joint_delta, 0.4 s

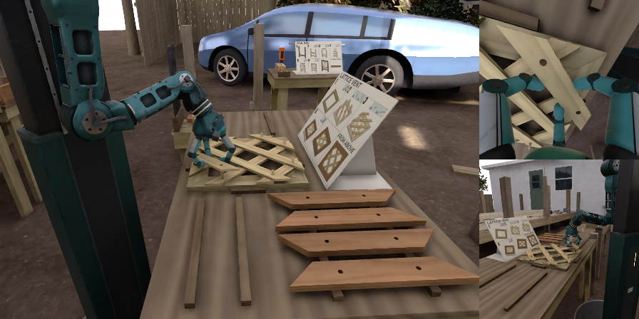R joints -82 -14 118 -34 -82 -123, 174 239 910, 0 0 -100, -92 -39 0, 47, tips 0 -32 138, 29 17 138, -27 15 137. Torso joints 817. Base. Camera 723 -365 1321, -53 72 -45, 81 59 -1

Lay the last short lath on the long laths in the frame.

R503506480501505500485t500502499i495497498m502499499 B500500500
